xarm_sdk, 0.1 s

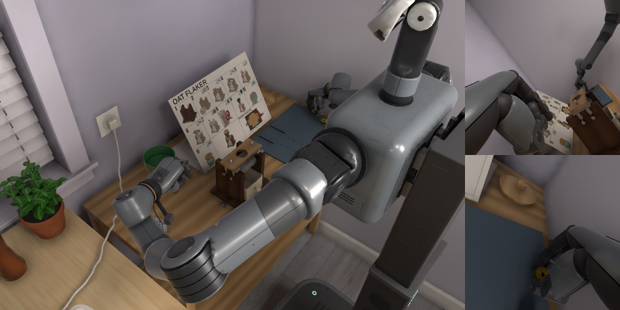R 512 -498 34, 1 0 -100, 94 -35 1, 18, tips 17 28 123, 25 62 125, 6 64 125, -13 40 59. L 460 241 245, 16 -65 -74, -18 72 -67, 0, tips 23 -44 80, 24 -48 124, 6 -44 75, -13 -40 67. Base. Camera -179 725 1090, 50 -52 -69, -72 -69 0
right.set_servo_cartesian([512.3, -497.6, 33.8, 179.6, 0.1, 69.3])
right.set_gripper_position(161)
right.move_thumb(17.2, 28.1, 123.1)
right.move_index(24.8, 61.6, 124.6)
right.move_middle(5.6, 63.9, 124.6)
right.move_ring(-13.3, 40.1, 59.3)
left.set_servo_cartesian([459.6, 241.0, 244.9, -137.9, -0.3, -165.9])
left.set_gripper_position(0)
left.move_thumb(23.3, -44.2, 80.3)
left.move_index(23.5, -47.8, 124.0)
left.move_middle(5.6, -43.9, 74.8)
left.move_ring(-13.1, -40.3, 66.8)
base.move(0.0, 0.0, 0.0)

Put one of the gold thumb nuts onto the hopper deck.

right.set_servo_cartesian([518.2, -492.1, 62.7, 179.6, 0.1, 71.3])
right.set_gripper_position(28)
right.move_thumb(18.1, 40.3, 120.1)
right.move_index(24.8, 57.6, 122.6)
right.move_middle(5.6, 55.6, 121.6)
right.move_ring(-13.2, 41.1, 57.1)
left.set_servo_cartesian([459.4, 241.2, 245.0, -137.9, -0.2, -166.0])
left.move_thumb(23.3, -44.7, 80.0)
left.move_index(23.6, -46.9, 123.8)
left.move_middle(5.6, -43.3, 75.1)
left.move_ring(-13.0, -39.8, 66.3)
